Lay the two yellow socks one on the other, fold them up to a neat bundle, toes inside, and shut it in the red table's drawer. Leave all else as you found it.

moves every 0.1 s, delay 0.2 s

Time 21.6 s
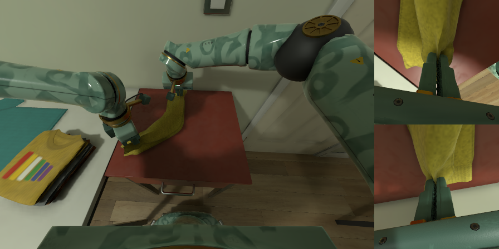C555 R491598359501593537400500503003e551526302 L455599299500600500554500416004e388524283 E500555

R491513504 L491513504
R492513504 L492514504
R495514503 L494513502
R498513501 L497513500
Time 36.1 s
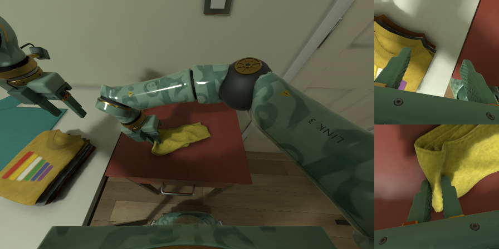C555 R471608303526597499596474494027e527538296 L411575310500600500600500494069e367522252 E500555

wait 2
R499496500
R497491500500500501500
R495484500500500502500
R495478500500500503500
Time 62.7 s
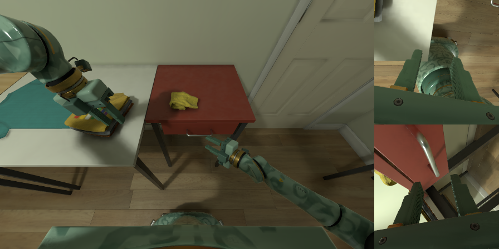C555 R522627314431532565500590456039e611597228 L446579305526597499596474494040e372523263 E500555

hold
hold
R499500500
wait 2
R500500500
R497501502
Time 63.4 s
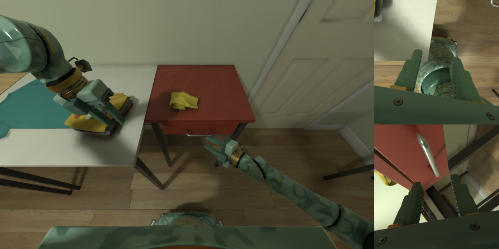C555 R522627314432532565501590456039e611597228 L446579305526597499596474494040e372523264 E500555

R493503506
R487506512e484512507
R482507516e478516510
R481507517e477515511
R483507516e479513511
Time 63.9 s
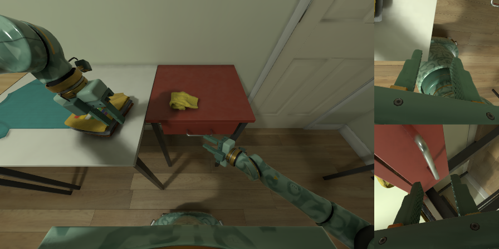C555 R519629317432532565501590456039e607600230 L446579305526597499596474494040e372523264 E500555

R486507513e481511508
R488505511e483509506
R491503508e487506503
R495502505e491504501
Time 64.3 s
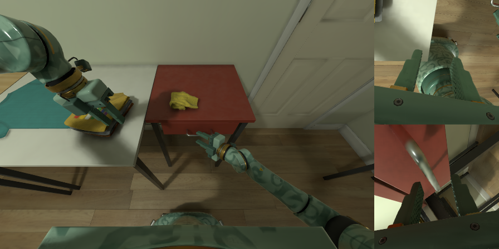C555 R512632324431532565501590456039e598605234 L446578305526597499596474494040e372522263 E500555

R498501502e495502500
Re499501500
hold
R500499499500500500481
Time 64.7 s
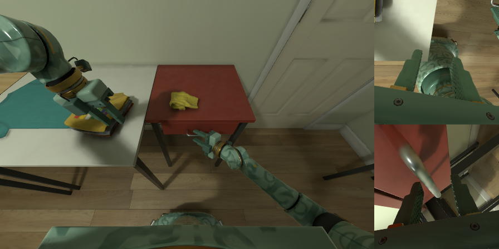C555 R509633326432532565501590456039e594607236 L446579305526597499596474494040e372522263 E500555

hold
hold
R500500500
R500500500500500500480
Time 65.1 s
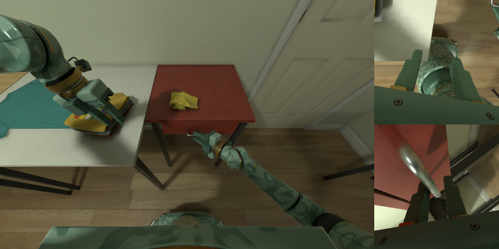C555 R509633326432532565501590456020e594607235 L446578305526597499596474494040e372522263 E500555

hold
hold
hold
hold
hold
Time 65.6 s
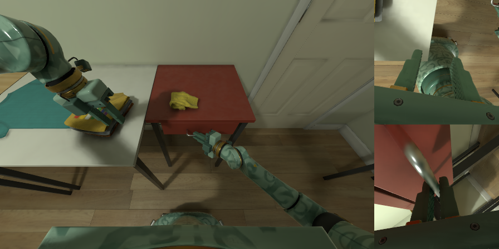C555 R509632327432532566500590457010e594607236 L446578305526597499596474494040e372522263 E500555

R500503495 L501500502
R500502492 L504500505
R500501484499500500500e496504481 L508502511
R500501475e494505471 L513503517500500500507
R500500467e493504463 L519506525500500499500
R500499462e493503457 L525508533501499498506
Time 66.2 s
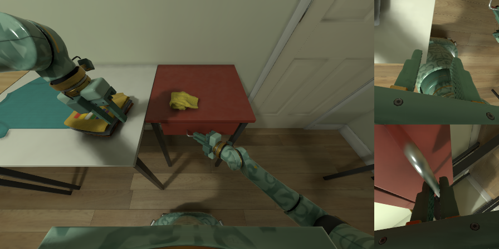C555 R509632324432532566500590457010e593608232 L447579307526596498596474494040e374522266 E500555

R500499457e492500453 L529509540501499498500
R500499454e493496451 L532509543500499498507
R500499453e493492451 L533509545500499498500
R500499453e495489453 L533510545501499497507
